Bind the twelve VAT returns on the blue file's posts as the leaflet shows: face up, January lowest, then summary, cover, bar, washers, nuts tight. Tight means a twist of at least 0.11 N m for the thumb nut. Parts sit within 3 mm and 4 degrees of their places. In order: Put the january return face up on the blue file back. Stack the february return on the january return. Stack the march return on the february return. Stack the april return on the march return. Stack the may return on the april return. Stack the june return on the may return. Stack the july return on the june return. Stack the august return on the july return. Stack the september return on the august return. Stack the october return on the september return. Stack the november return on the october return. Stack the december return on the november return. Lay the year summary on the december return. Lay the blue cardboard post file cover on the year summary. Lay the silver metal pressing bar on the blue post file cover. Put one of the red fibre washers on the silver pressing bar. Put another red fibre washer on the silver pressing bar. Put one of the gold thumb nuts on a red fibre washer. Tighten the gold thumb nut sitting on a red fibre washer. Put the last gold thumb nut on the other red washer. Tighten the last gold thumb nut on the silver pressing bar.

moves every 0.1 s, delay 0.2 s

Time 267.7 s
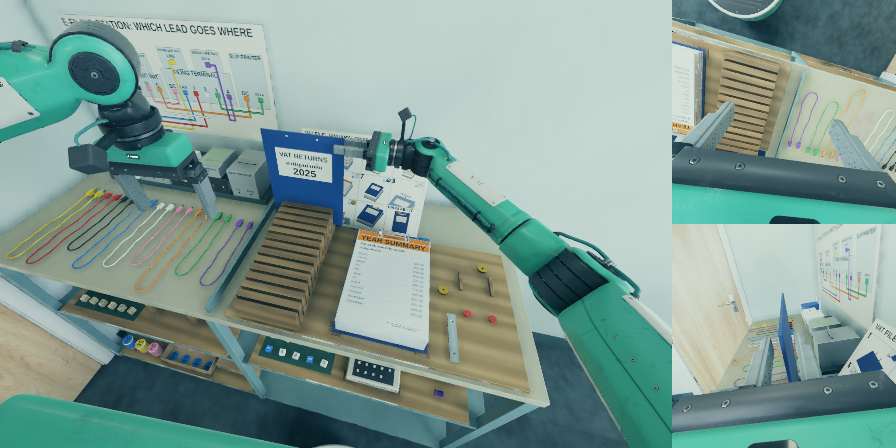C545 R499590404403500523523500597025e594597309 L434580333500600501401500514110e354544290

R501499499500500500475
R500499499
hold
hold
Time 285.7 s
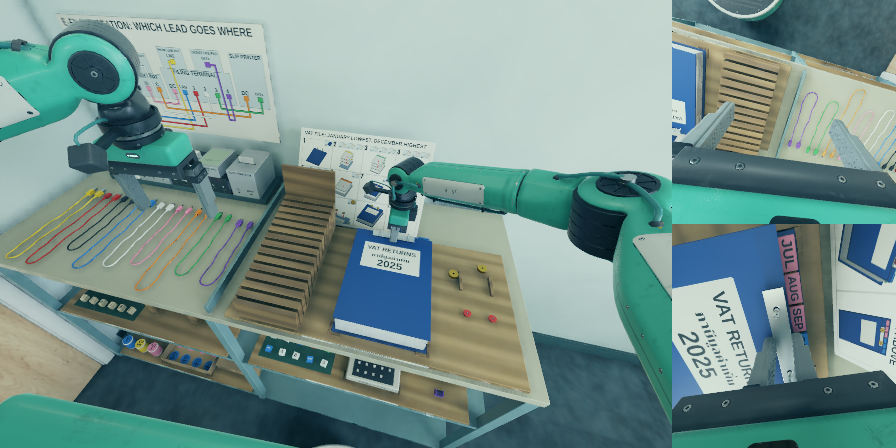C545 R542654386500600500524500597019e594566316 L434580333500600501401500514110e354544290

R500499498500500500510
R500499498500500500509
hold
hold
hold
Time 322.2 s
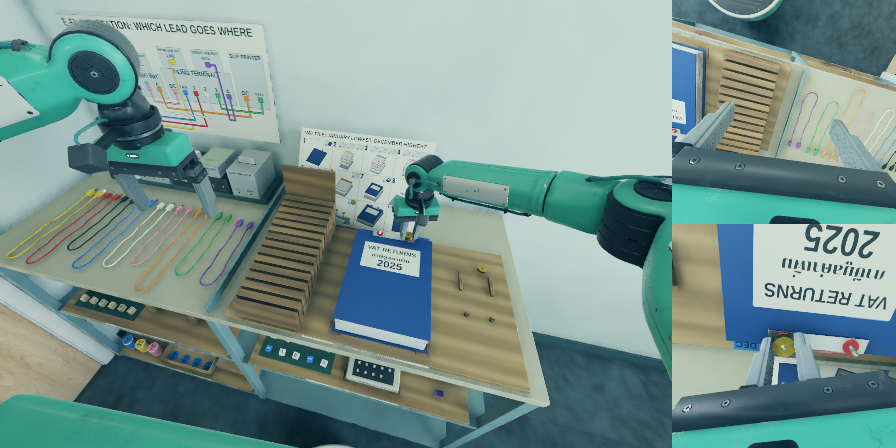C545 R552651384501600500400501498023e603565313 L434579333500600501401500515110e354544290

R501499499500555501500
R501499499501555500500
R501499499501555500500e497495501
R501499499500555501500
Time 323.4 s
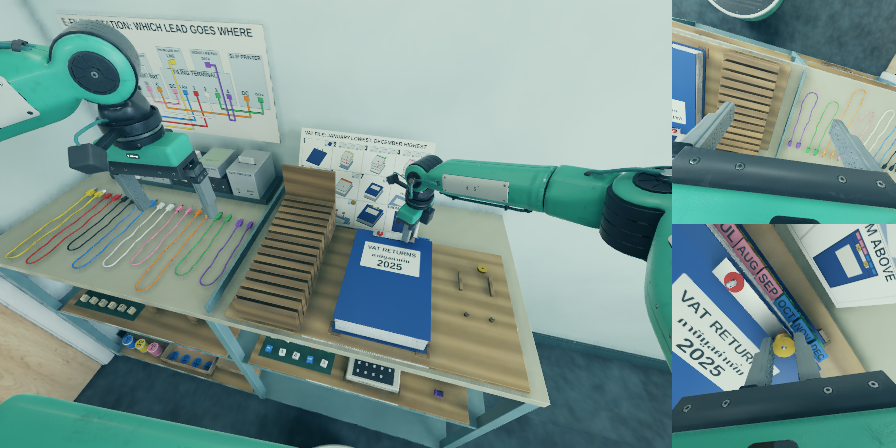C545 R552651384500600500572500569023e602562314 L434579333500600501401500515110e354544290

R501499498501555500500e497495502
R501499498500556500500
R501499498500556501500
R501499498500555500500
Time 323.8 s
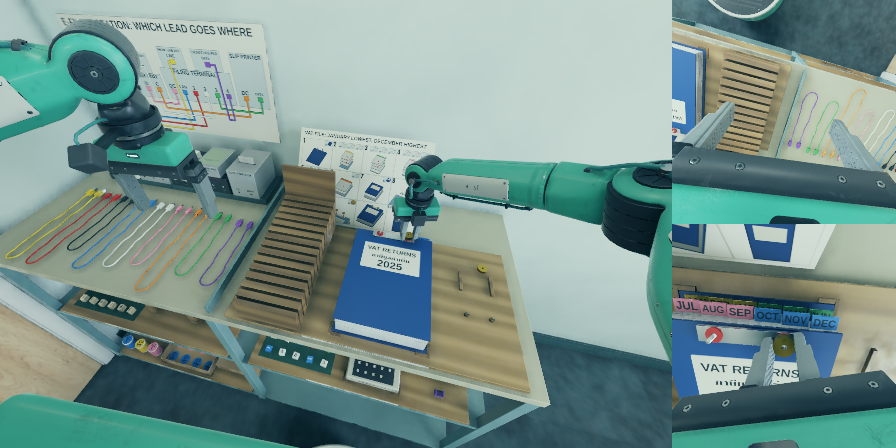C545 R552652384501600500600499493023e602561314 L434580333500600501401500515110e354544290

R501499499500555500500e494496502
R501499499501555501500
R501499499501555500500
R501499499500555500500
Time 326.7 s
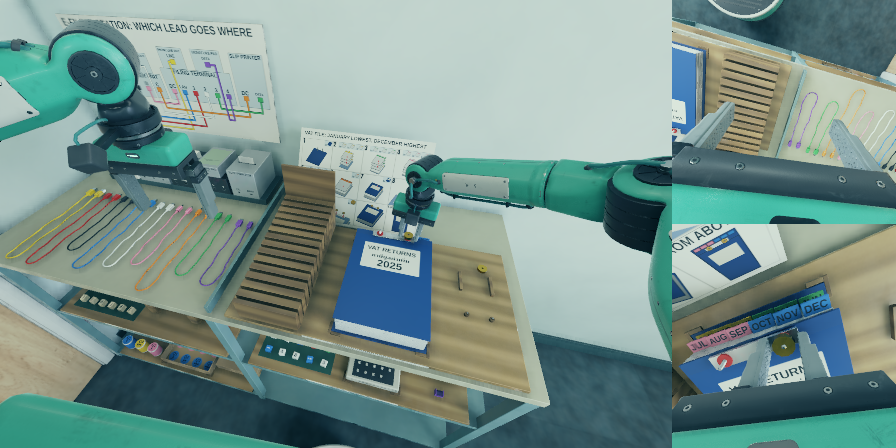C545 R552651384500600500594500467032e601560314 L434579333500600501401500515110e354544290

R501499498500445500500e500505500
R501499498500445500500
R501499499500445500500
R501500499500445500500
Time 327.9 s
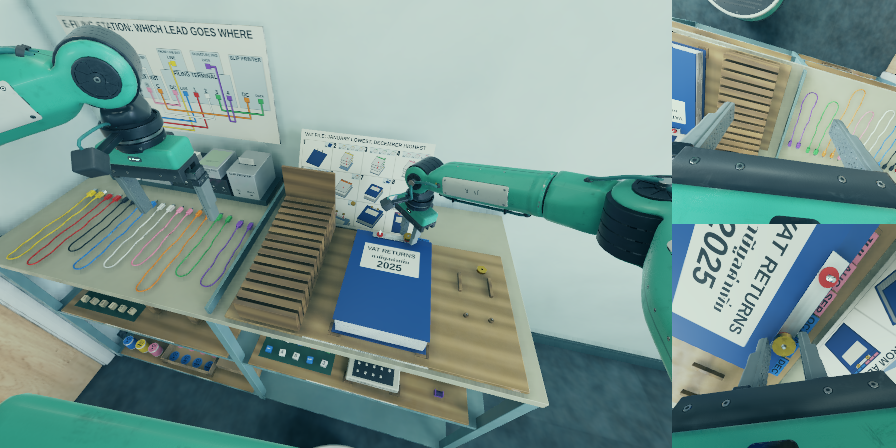C545 R552652384500600500443500582032e603566313 L434581333500600501401500515110e354544290

R500499499500445500500
R501499499500457500500
R501499499500480500500
R501499499500495500500
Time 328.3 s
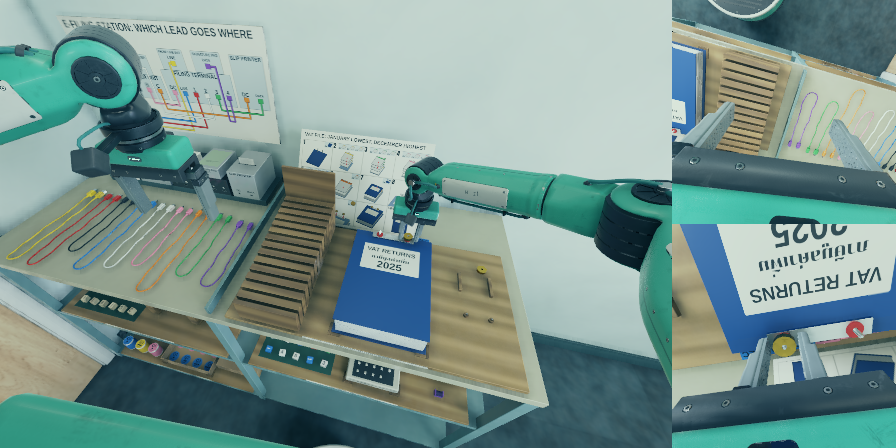C545 R552652384501600500401501513032e603567313 L434581333500600501401500515110e354544290

hold
R501499498500500500468
hold
R501499499
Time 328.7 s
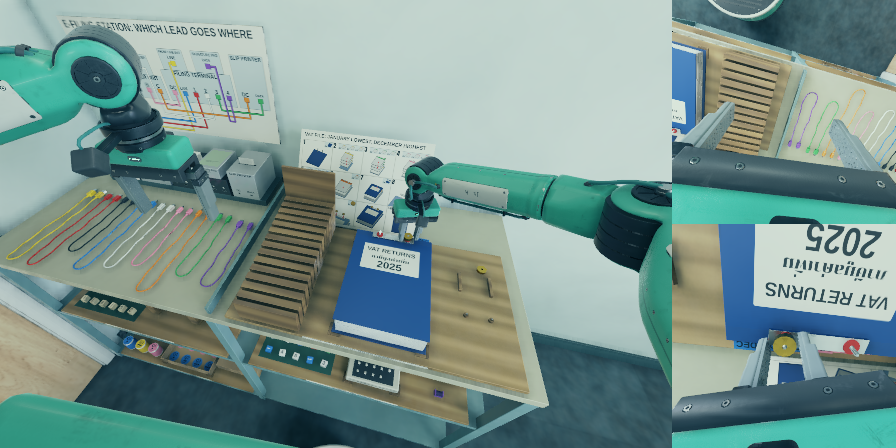C545 R552652384501600500400501495032e603567313 L434581333500600501401500515110e354544290

hold
R501499499500513500500e497497501
R501499499500535500500
R501499499500550500500
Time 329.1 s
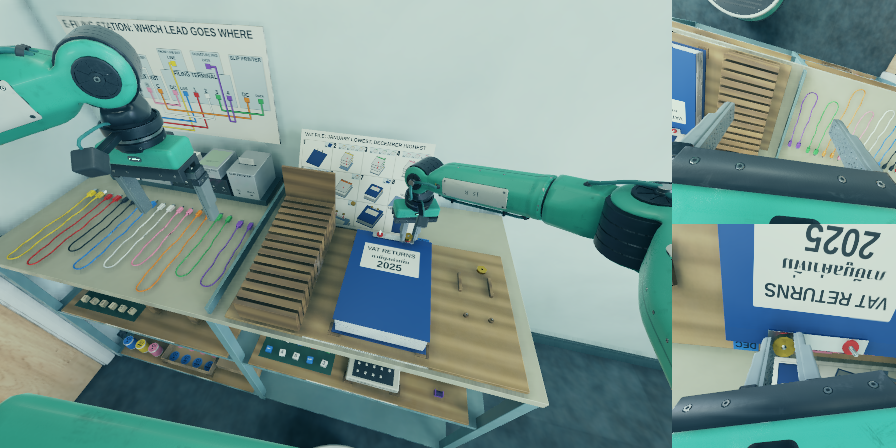C545 R552652384500600500400500497023e603567313 L434581333500600501401500515110e354544290

R501499499501555500500
R501499499501555500500
R501499499500555501500
R502499499500555501500
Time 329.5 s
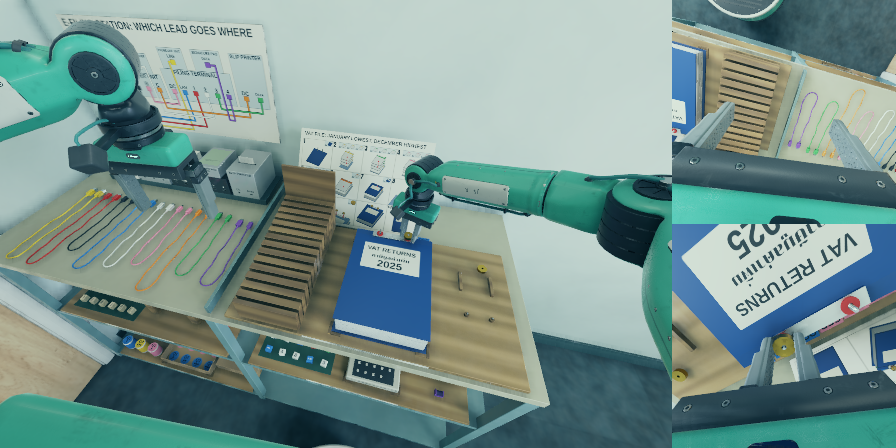C545 R552652384501600500424501565023e603565313 L434580333500600501401500514110e354544290

R502499499501555500500e496495502
R502499499501555500500
R501499499501555500500
R502499499501555500500
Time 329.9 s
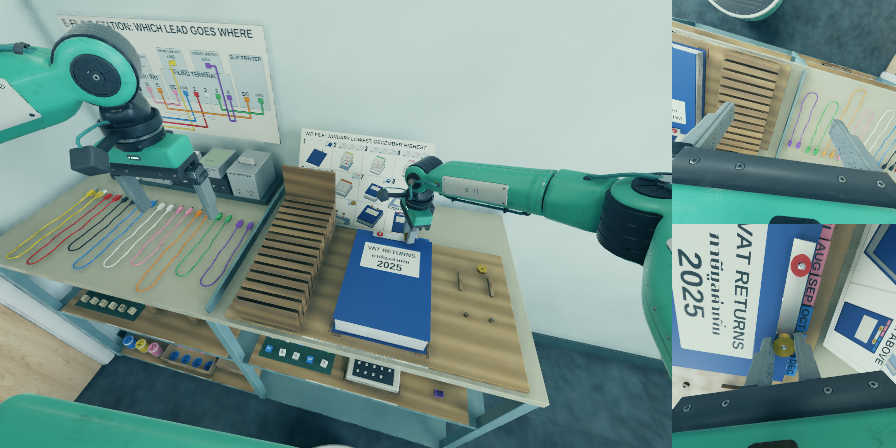C545 R552653384501600500497500600023e603565313 L434581333500600501401500515110e354544290

R502499499501555500500
R502499499500555500500
R501499498500555500500e496496502
R501499498501555500500
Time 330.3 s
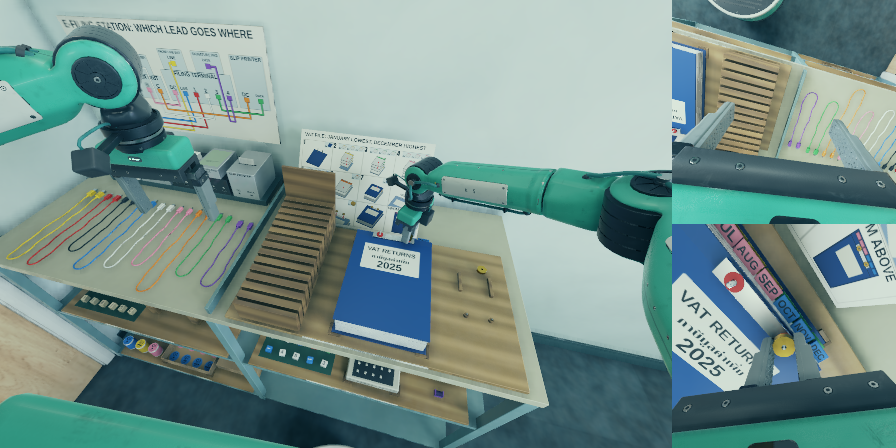C545 R552653384500600500572500569023e602564313 L434581333500600501401500515110e354544290

R501499498500555500500
R501499498500556500500
R501499498501555500500
R501499498500555500500
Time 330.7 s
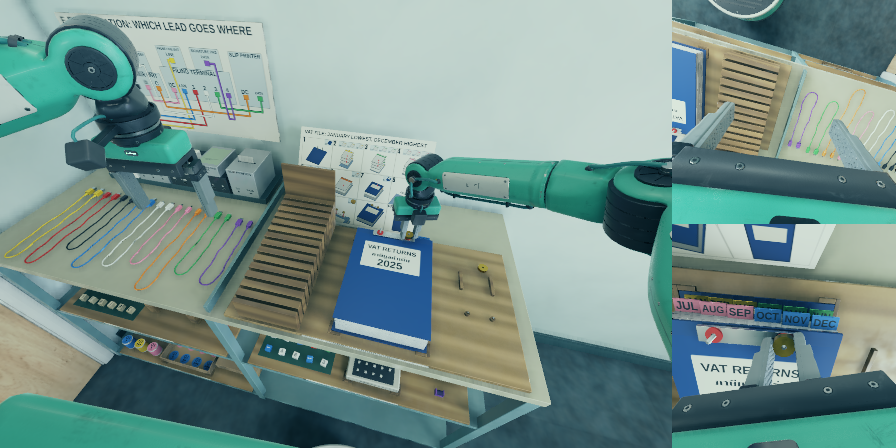C545 R552651384501600500600499492023e601560314 L434579333500600501401500515110e354543290

R501499498500555501500e495495502
R501499499500555501500
R501499499500555500500
R501498499500555500500
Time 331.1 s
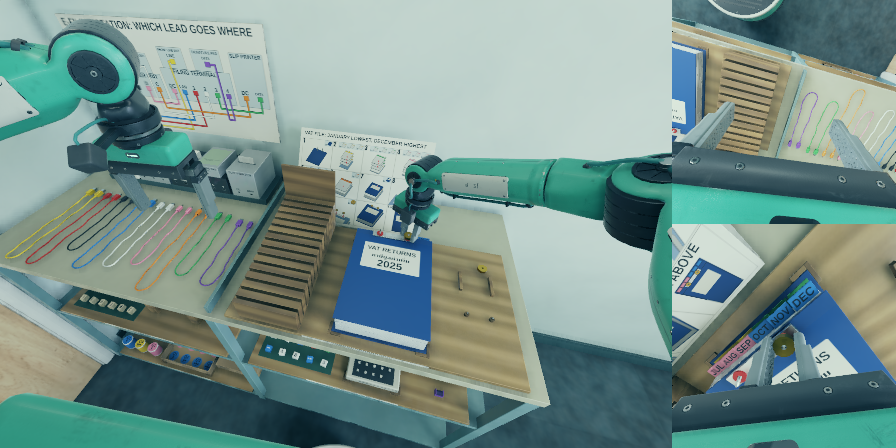C545 R552652384500600500561500421023e601559314 L434580333500600501401500514110e354544290

R501498499500555501500
R501498499501555500500
R501498499501555500500
R501498499501543501500
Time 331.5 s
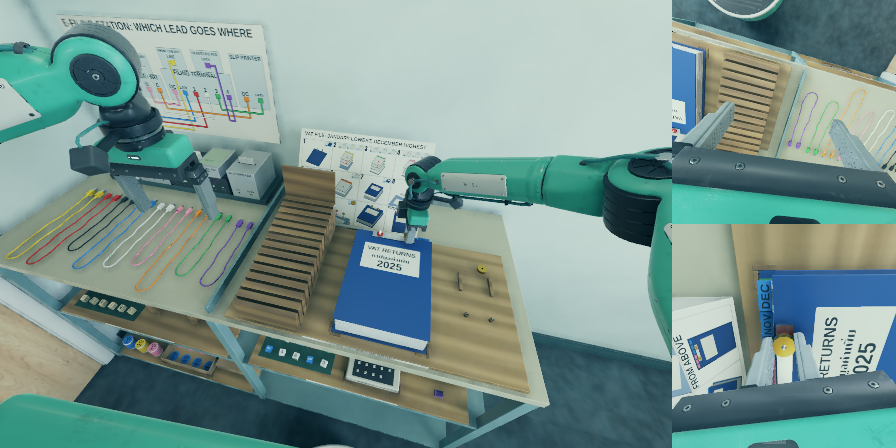C545 R552652384500600500482500402023e599557314 L434580333500600501401500514110e354544290

R501498499500521500500
R501498499500505500500
hold
hold
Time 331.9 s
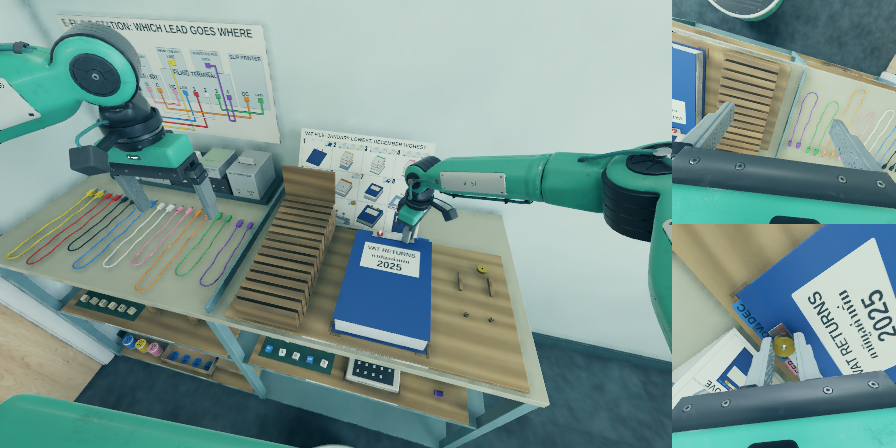C545 R552652384501600500437500422023e598555315 L434580333500600501401500515110e354544290

hold
R501498499501500500510
R501498499500500500509
R501499499500500500500
hold
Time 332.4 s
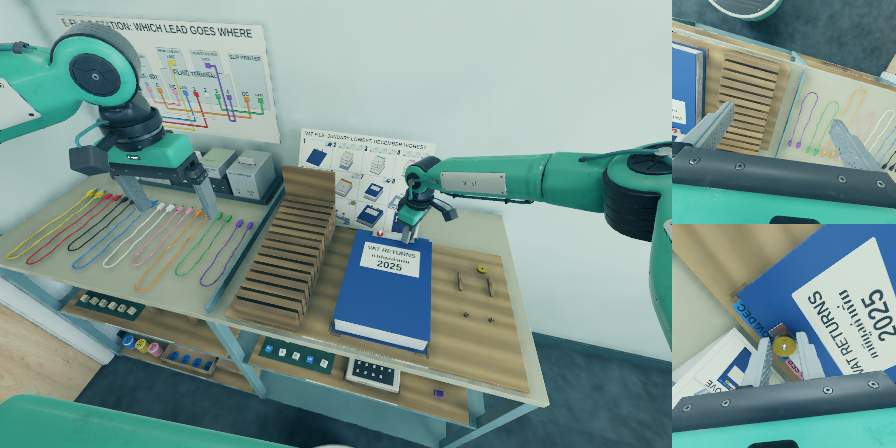C545 R552652384501600500438501422033e598555315 L434580333500600501401500515110e354544290

R500500498500496500500
R501499498500478500500
R501499498500459500500e501504499
R501499499500450500500
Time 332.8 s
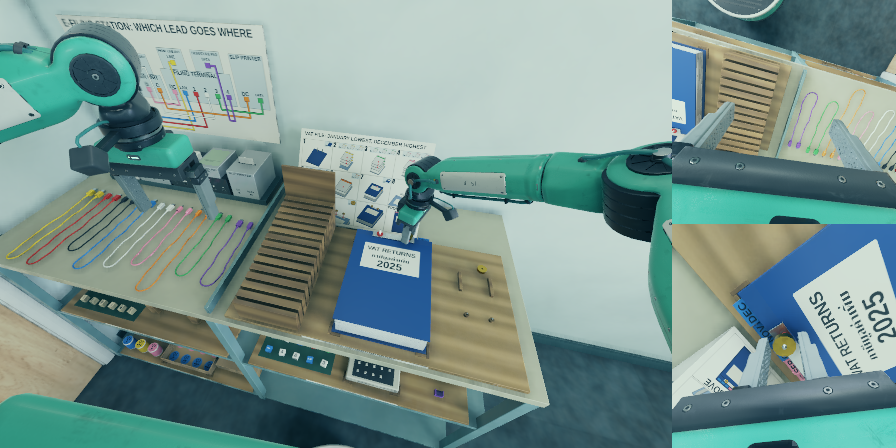C545 R552652384501600500443500418032e598555315 L434580333500600501401500514110e354544290

R501499499500448500500
R501499499500448500500
R501499499500449500500
R500499499500449500500
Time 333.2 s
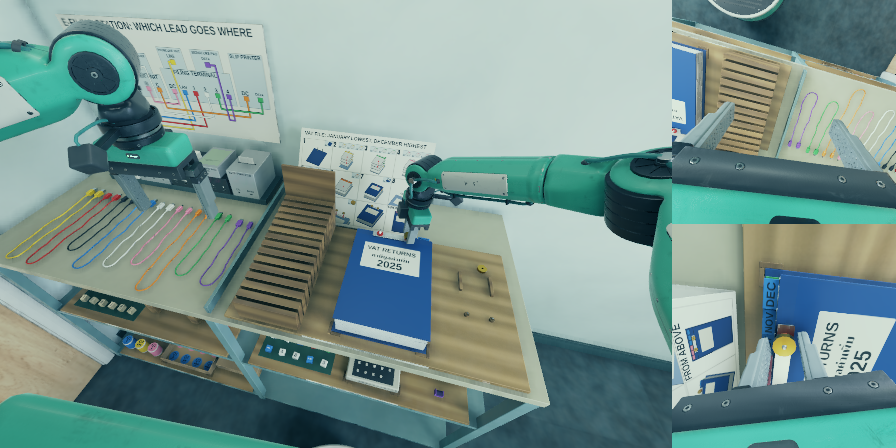C545 R552651384500600500514500401032e600557314 L434580333500600501401500515110e354544290

R500499498501448500500
R500499498501448500500
R501500498500449499500e497504501
R501500499500448499500
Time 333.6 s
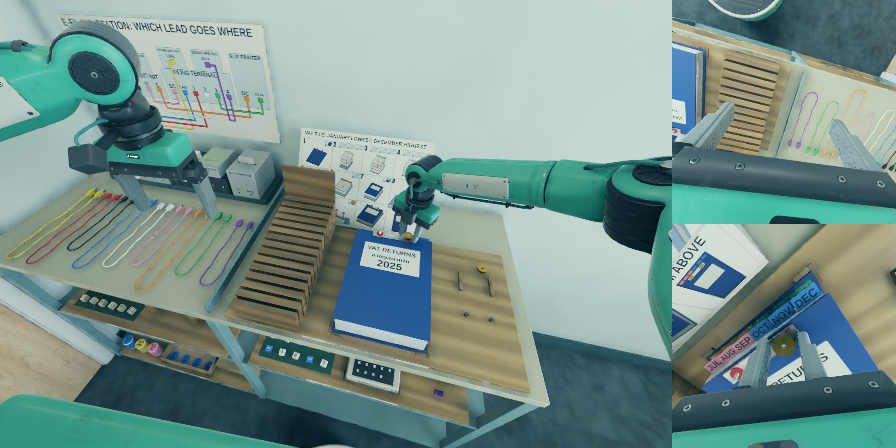C545 R552651384500600500580500440032e601559314 L434580333500600501401500515110e354544290

R501499500500448500500
R501499499500449500500
R501499499500449500500
R501499498500448500500
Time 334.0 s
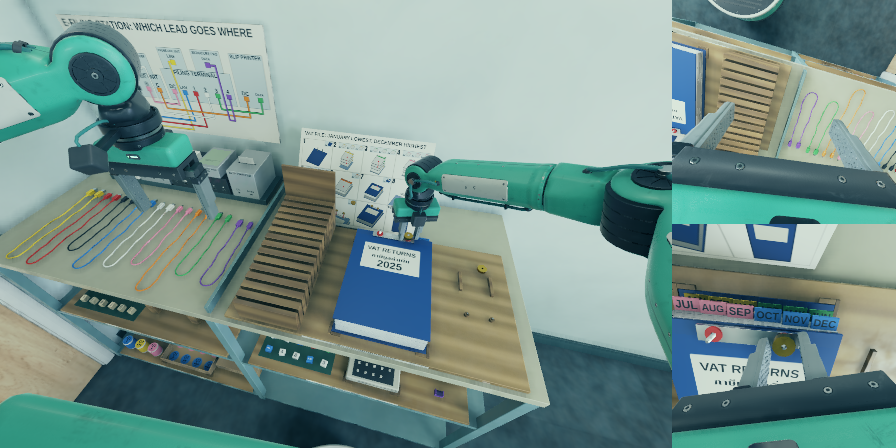C545 R552652384501600500599499514032e601561314 L434580333500600501401500515110e354544290

R501499498500448500500
R500499499500448500500
R500499499500448500500e497501501
R501499499500449500500
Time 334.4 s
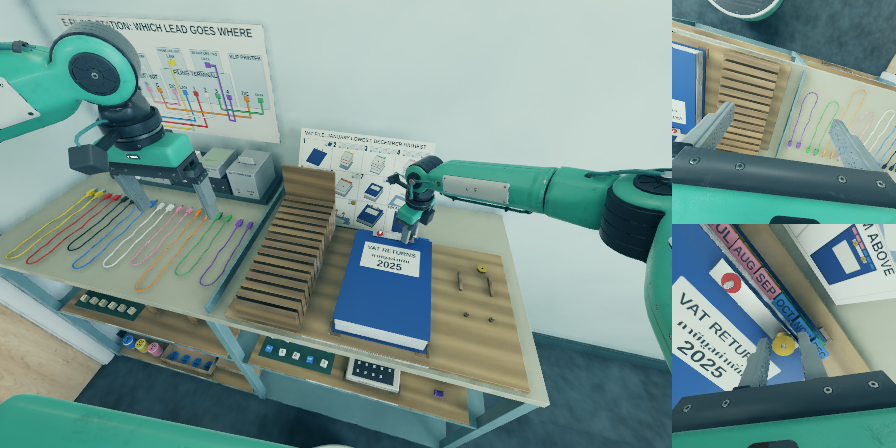C545 R552652384501600500560500580032e602563313 L434580333500600501401500515110e354544290

R501499499500449500500
R501500498500448500500
R501499499500448500500
R501499499500448500500
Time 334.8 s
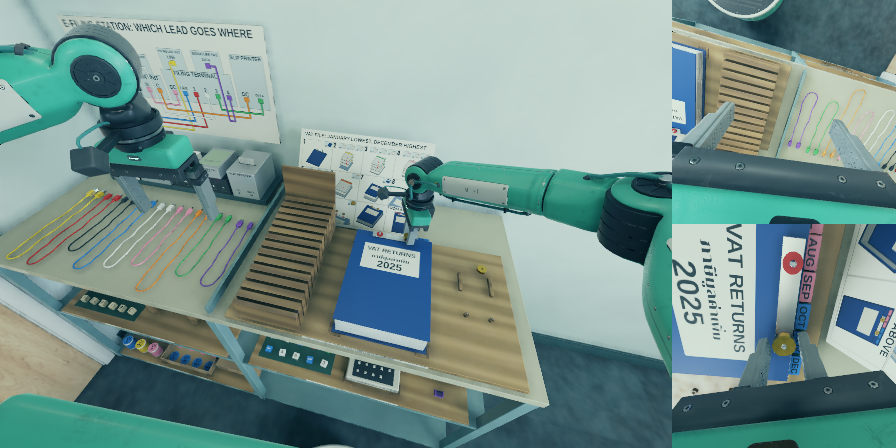C545 R552652384501600500486500599032e603564313 L434580333500600501401500515110e354544290

R501499498500452500500
R500499498500470500500
hold
hold
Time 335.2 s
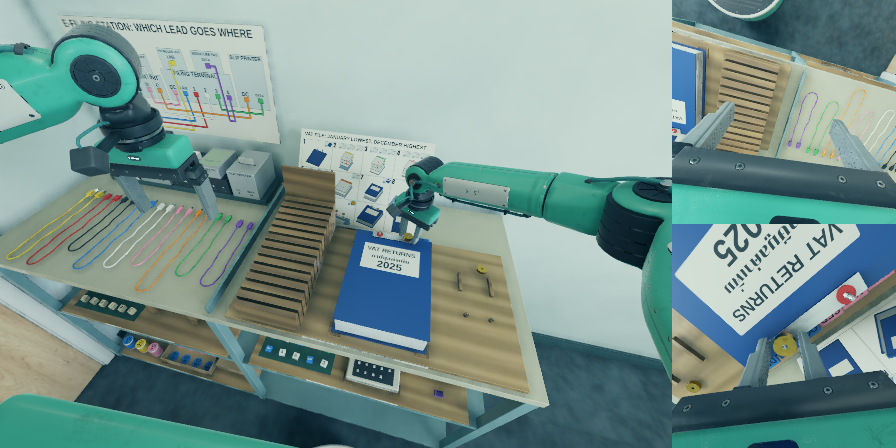C545 R552652384500600500424500565032e603566313 L434580333500600501401500515110e354544290

R501499499500500500468
hold
hold
hold
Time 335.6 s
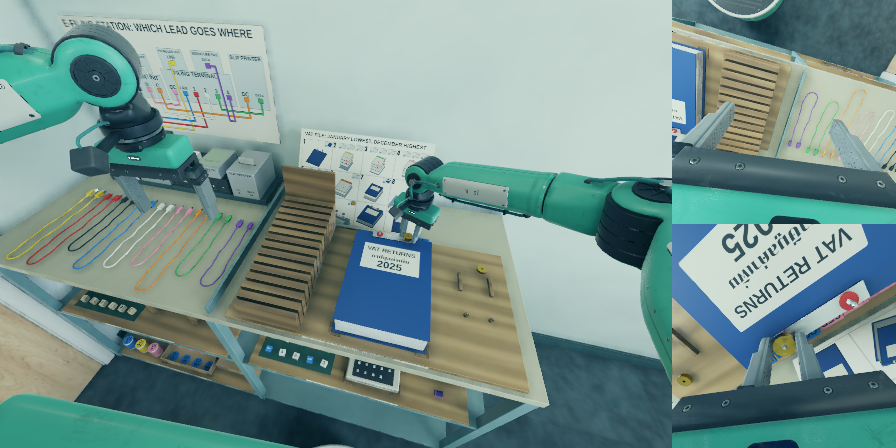C545 R552652384500600500422500562024e603566313 L434580333500600501401500515110e354544290

R501499498500504500500
R501499498500523500500
R501499499500543500500
R501499499500552500500e496495501
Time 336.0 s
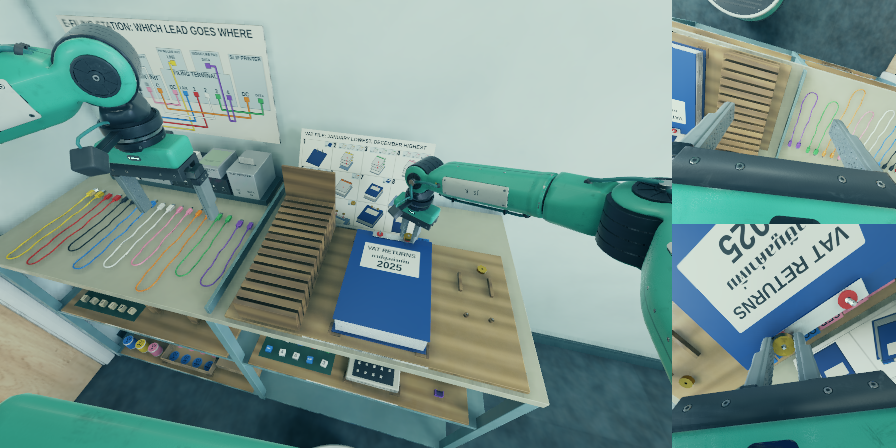C545 R552652384500600500426500567023e603566313 L434580333500600501401500514110e354544290

R501499499501553500500
R501499499501553500500
R501499499500553500500
R501499499500553500500
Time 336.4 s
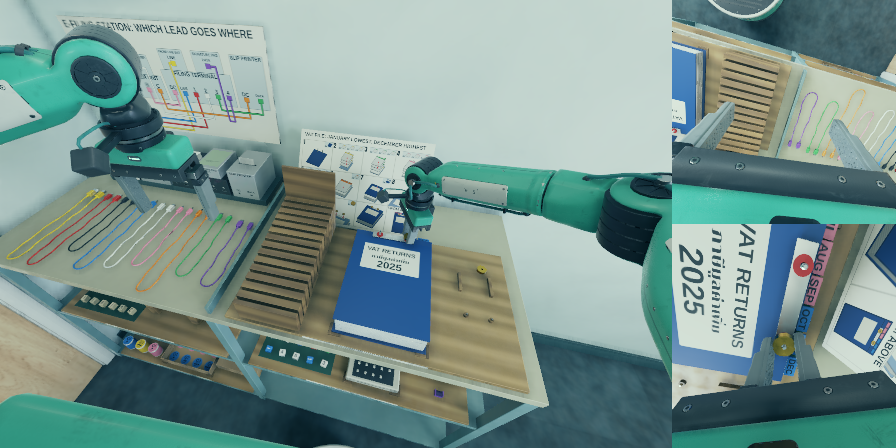C545 R552652384501600500494500600023e603565313 L434581333500600501401500515110e354544290

R501499499501554500500
R501499499501554500500
R501499499501554500500e497495501
R501499499501553500500
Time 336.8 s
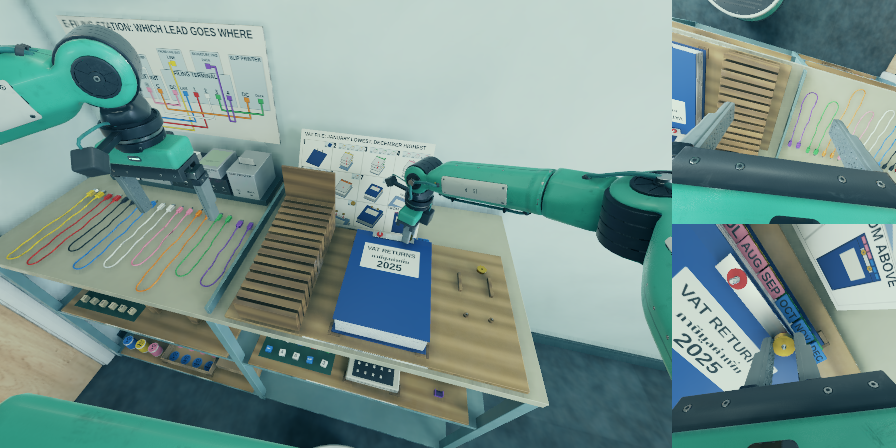C545 R552652384501600500568500573023e602564313 L434581333500600501401500515110e354544290

R501499499501553500500
R501499499501554500500
R501499499500554500500
R501498499500553501500
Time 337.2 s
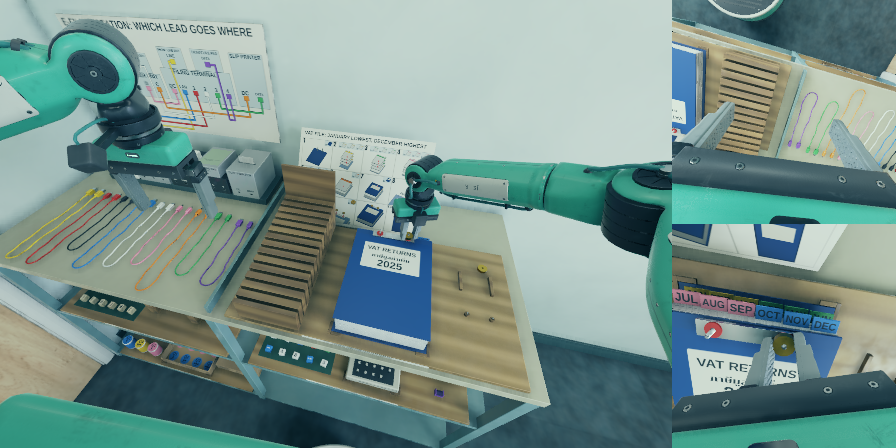C545 R552651384501600500600499501023e602561314 L434579333500600501401500515110e354544290

R501498499501553500500e495495502
R501498499501554500500
R501498499501554500500
R501498499500553500500
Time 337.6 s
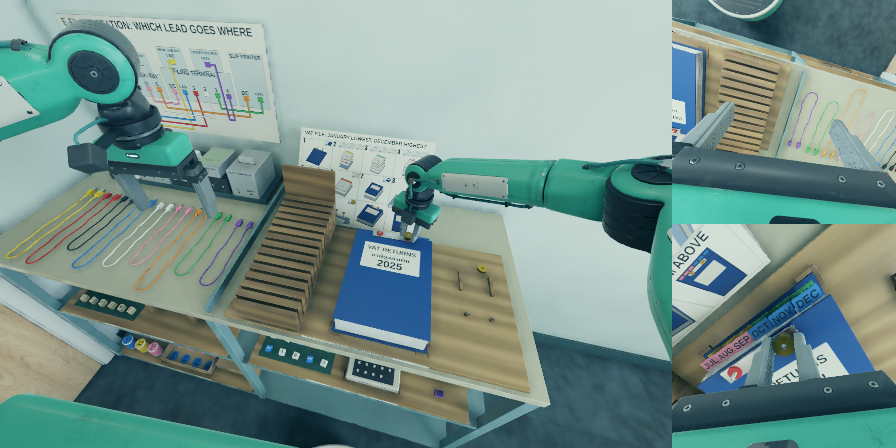C545 R552651384501600500569499428023e601559314 L434579333500600501401500515110e354544290

R501498499501553501500
R501498499501554501500e495494502
R501498499500550500500
R501498499500532500500
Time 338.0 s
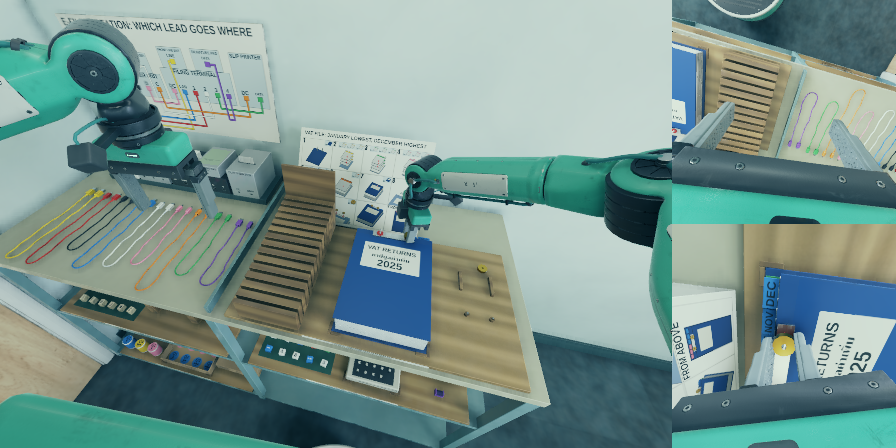C545 R552651384500600500496500400023e600557314 L434579333500600501401500515110e354544290

hold
hold
hold
R502498499500501500510
